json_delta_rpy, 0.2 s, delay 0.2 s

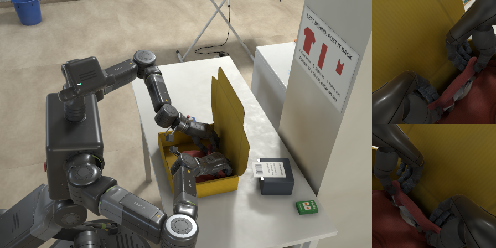R 524 -97 45, 35 14 -93, 86 34 37, 15, tips 15 35 124, 21 67 125, 4 64 125, -13 61 122, -27 63 109. L 524 19 47, 35 -14 -93, -87 32 -37, 13, tips 15 -35 124, 21 -62 125, 4 -63 125, -13 -59 122, -28 -60 109. Base. Camera 150 -1071 1187, 19 73 -66, 97 -25 0

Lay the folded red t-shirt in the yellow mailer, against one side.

{"right": {"position": {"x": -1.4, "y": 0.0, "z": 12.3}, "rotation": {"roll": -0.2, "pitch": 0.7, "yaw": 0.0}, "little": {"little_x": -0.4, "little_y": -1.3, "little_z": 0.0}}, "left": {"position": {"x": -1.5, "y": 0.4, "z": 11.3}, "rotation": {"roll": 0.3, "pitch": 0.6, "yaw": 0.0}}}
